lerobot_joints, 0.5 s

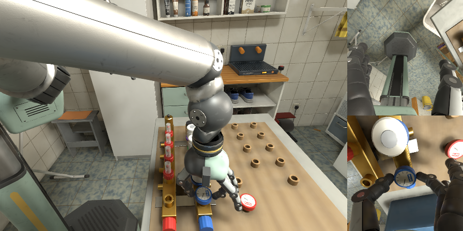R joints 36 125 -57 114 -65 19 147, 238 -624 95, 0 0 -100, 58 -82 0, 40, tips 0 -30 145, 23 78 145, 0 28 146, -23 78 145. L joints 136 5 -106 106 -65 41 -77, 408 -47 239, 0 0 -100, 0 -100 0, 126, tips 0 76 145, 23 -74 147, 0 -74 147, -23 -74 147. Torso joints 737. Base. Camera 6 -770 482, 60 61 -52, 69 -72 -4
{"right_j1.pos": 36.3, "right_j2.pos": 125.1, "right_j3.pos": -57.1, "right_j4.pos": 113.8, "right_j5.pos": -64.8, "right_j6.pos": 19.2, "right_j7.pos": 146.7, "right_grip.pos": 32, "right_thumb_x.pos": 0.0, "right_thumb_y.pos": -29.8, "right_thumb_z.pos": 144.6, "right_index_x.pos": 23.0, "right_index_y.pos": 77.6, "right_index_z.pos": 145.0, "right_middle_x.pos": 0.0, "right_middle_y.pos": 27.8, "right_middle_z.pos": 145.6, "right_ring_x.pos": -23.0, "right_ring_y.pos": 77.9, "right_ring_z.pos": 144.8, "left_j1.pos": 136.3, "left_j2.pos": 5.5, "left_j3.pos": -105.6, "left_j4.pos": 106.1, "left_j5.pos": -65.4, "left_j6.pos": 41.3, "left_j7.pos": -76.7, "left_grip.pos": 100, "left_thumb_x.pos": 0.0, "left_thumb_y.pos": 75.7, "left_thumb_z.pos": 144.9, "left_index_x.pos": 23.0, "left_index_y.pos": -74.1, "left_index_z.pos": 146.5, "left_middle_x.pos": 0.0, "left_middle_y.pos": -74.1, "left_middle_z.pos": 146.5, "left_ring_x.pos": -23.0, "left_ring_y.pos": -74.1, "left_ring_z.pos": 146.5, "t1.pos": 737.1, "forward.pos": 0.0, "left.pos": 0.0, "turn_left.pos": 0.0}

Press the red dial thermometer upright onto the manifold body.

{"right_j1.pos": 36.3, "right_j2.pos": 125.1, "right_j3.pos": -57.1, "right_j4.pos": 113.7, "right_j5.pos": -64.8, "right_j6.pos": 19.2, "right_j7.pos": 146.7, "right_grip.pos": 41, "right_thumb_x.pos": 0.0, "right_thumb_y.pos": -36.3, "right_thumb_z.pos": 144.5, "right_index_x.pos": 23.0, "right_index_y.pos": 99.8, "right_index_z.pos": 131.5, "right_middle_x.pos": 0.0, "right_middle_y.pos": 33.6, "right_middle_z.pos": 146.7, "right_ring_x.pos": -23.0, "right_ring_y.pos": 97.8, "right_ring_z.pos": 133.3, "left_j1.pos": 136.3, "left_j2.pos": 5.5, "left_j3.pos": -105.6, "left_j4.pos": 106.1, "left_j5.pos": -65.4, "left_j6.pos": 41.2, "left_j7.pos": -76.6, "left_grip.pos": 100, "left_thumb_x.pos": 0.0, "left_thumb_y.pos": 75.8, "left_thumb_z.pos": 144.9, "left_index_x.pos": 23.0, "left_index_y.pos": -74.1, "left_index_z.pos": 146.5, "left_middle_x.pos": 0.0, "left_middle_y.pos": -74.1, "left_middle_z.pos": 146.5, "left_ring_x.pos": -23.0, "left_ring_y.pos": -74.1, "left_ring_z.pos": 146.5, "t1.pos": 737.1, "forward.pos": -0.1, "left.pos": 0.0, "turn_left.pos": 0.0}
